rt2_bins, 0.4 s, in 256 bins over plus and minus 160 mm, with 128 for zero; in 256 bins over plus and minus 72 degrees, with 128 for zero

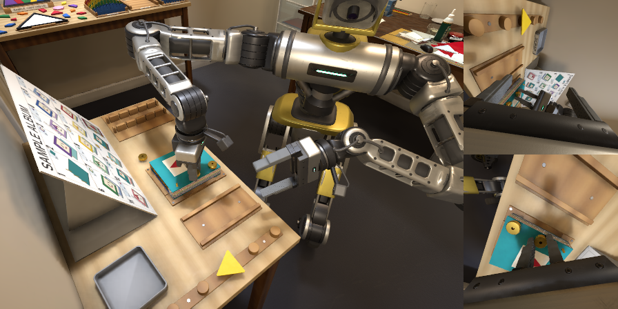R 373 -275 55, 0 0 -100, 99 14 0, 24. L 412 -93 139, 56 -78 -29, 25 -17 95, 110. Base. Camera 796 -59 582, -69 -19 -70, -30 95 4

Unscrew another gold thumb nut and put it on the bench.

0 128 128 128 128 128 217 255 128 128 128 128 128 128 0 128 128 128
